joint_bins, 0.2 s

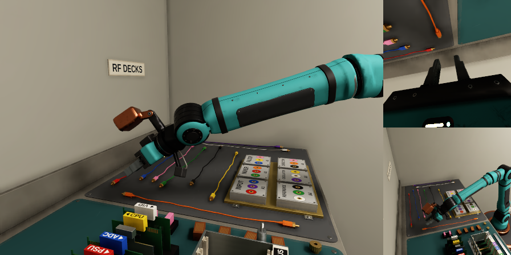R joints -16 11 96 -30 25 37, 908 188 96, 79 0 -62, 0 100 0, 32. Base. Camera 520 740 342, 35 -92 -19, -93 -35 -1

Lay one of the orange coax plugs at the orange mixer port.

127 130 131 115 123 142 73 128 128 128
